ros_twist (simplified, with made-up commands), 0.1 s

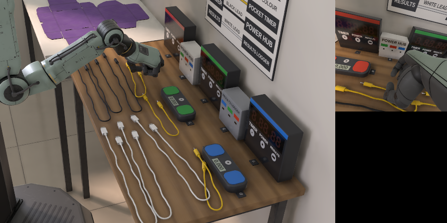R 412 327 834, -12 36 -92, 95 32 0, 9, tips 22 37 129, 24 76 131, 8 53 89, -14 48 80. Base. Camera 747 -1124 1702, -14 81 -57, 98 19 4

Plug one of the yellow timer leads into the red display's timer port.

twist: {linear: {x: -0.027, y: 0.014, z: -0.013}, angular: {x: 0.04, y: 0.02, z: 0.09}}
gripper: {position: 0.009}
thumb: {thumb_x: 0.000, thumb_y: 0.000, thumb_z: 0.000}
index: {index_x: 0.000, index_y: 0.000, index_z: 0.000}
middle: {middle_x: 0.000, middle_y: 0.000, middle_z: 0.000}
ring: {ring_x: 0.000, ring_y: 0.000, ring_z: 0.000}
cmd_vel: {linear: {x: 0.000, y: 0.000}, angular: {z: 0.00}}
